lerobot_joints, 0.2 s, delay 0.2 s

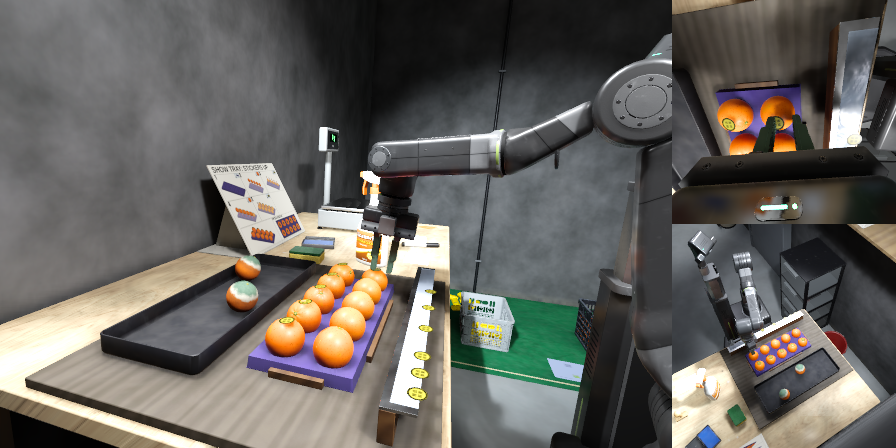R joints 102 25 70 2 79 -107, -106 -494 86, 1 -11 -99, -8 99 -11, 24. Torso joints 285. Base. Camera 628 -317 319, -91 -36 -19, -37 93 5
{"j1.pos": 102.1, "j2.pos": 25.5, "j3.pos": 70.0, "j4.pos": 1.7, "j5.pos": 78.5, "j6.pos": -107.2, "grip.pos": 21, "t1.pos": 285.3, "forward.pos": 0.0, "left.pos": 0.0, "turn_left.pos": 0.0}

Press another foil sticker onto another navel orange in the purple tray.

{"j1.pos": 103.1, "j2.pos": 17.6, "j3.pos": 75.1, "j4.pos": 4.1, "j5.pos": 74.1, "j6.pos": -108.6, "grip.pos": 21, "t1.pos": 285.2, "forward.pos": -0.2, "left.pos": -0.1, "turn_left.pos": 0.0}
